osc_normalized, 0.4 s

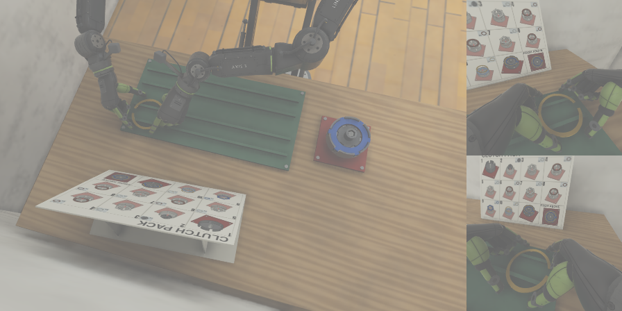R 543 -340 19, 1 58 -81, 100 0 1, 70, tips 15 -11 123, 15 104 124, 6 44 74, -10 40 66, -21 39 60. L 543 -269 21, 0 -57 -82, -100 1 -1, 69, tips 15 11 124, 15 -104 124, 6 -43 74, -10 -40 65, -22 -39 59. Base. Camera 873 87 881, -29 -11 -95, -25 97 -3

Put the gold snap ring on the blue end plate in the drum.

[0.000, 0.013, -0.016, 0.000, 0.000, 0.000, -0.30, 0.000, 0.057, 0.006, -0.006, -0.053, 0.007, 0.000, 0.000, 0.000, 0.000, 0.000, 0.000, 0.000, 0.000, 0.000, 0.001, -0.008, -0.018, 0.000, 0.000, 0.000, -0.31, 0.001, -0.051, 0.004, -0.005, 0.033, 0.006, 0.000, 0.000, 0.000, 0.000, 0.000, 0.000, 0.000, 0.000, 0.000, 0.000, 0.000, 0.000]
